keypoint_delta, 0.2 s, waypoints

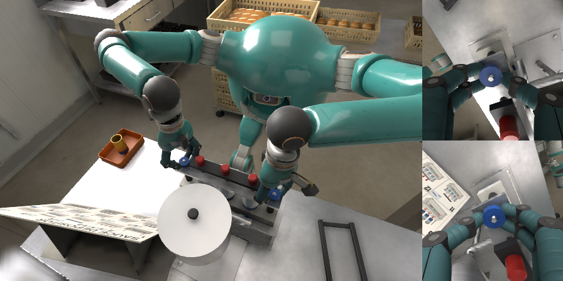R -121 527 365, 1 100 0, 77 0 64, 19, tips 0 -19 145, 12 18 147, -12 18 146. L 102 528 260, 1 100 0, -78 1 -63, 19, tips 0 18 144, 12 -20 147, -12 -16 146. Base. Camera 765, -7 77 63, 100 9 0

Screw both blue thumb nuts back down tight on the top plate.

R501500501499501500499501500t500498500i500501500m500502500 L501501498500500500500500500t500502500i500498500m500498500 B500500500
